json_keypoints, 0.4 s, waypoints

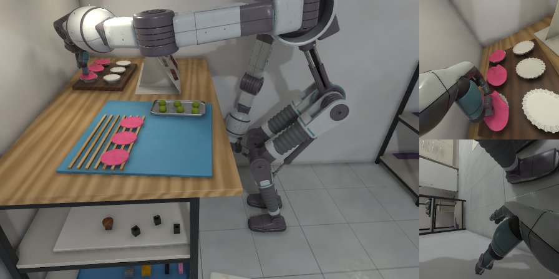R 6 -357 232, -80 -60 1, -47 62 -62, 119, tips 21 -14 152, 30 130 154, 6 130 155. L 923 56 864, 1 -2 -100, -46 89 -2, 0, tips 24 -44 133, 27 -69 135, 9 -54 89. Base. Camera 333 1229 1306, 2 -84 -54, -100 -5 3
{"right": {"points": [101.6, -285.4, 231.1, 38.5, -400.8, 275.0, -27.2, -314.2, 188.5], "thumb": [21.3, -13.6, 151.9], "index": [29.9, 129.6, 153.6], "middle": [5.8, 130.3, 154.5]}, "left": {"points": [922.0, 59.0, 984.1, 918.2, 65.2, 863.9, 927.5, 47.5, 864.4], "thumb": [24.2, -43.8, 132.9], "index": [27.4, -68.8, 134.7], "middle": [8.9, -54.4, 89.0]}, "base": [0.0, 0.0, 0.000]}

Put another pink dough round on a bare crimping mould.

{"right": {"points": [101.6, -285.5, 231.4, 38.4, -400.9, 275.1, -27.1, -314.1, 188.5], "thumb": [21.2, -13.5, 151.9], "index": [30.0, 129.5, 153.6], "middle": [5.7, 130.2, 154.5]}, "left": {"points": [921.9, 59.1, 984.1, 916.5, 68.5, 863.8, 929.2, 44.3, 864.4], "thumb": [24.1, -37.6, 133.8], "index": [26.8, -76.4, 135.5], "middle": [8.9, -54.4, 92.0]}, "base": [0.1, -0.1, 0.000]}
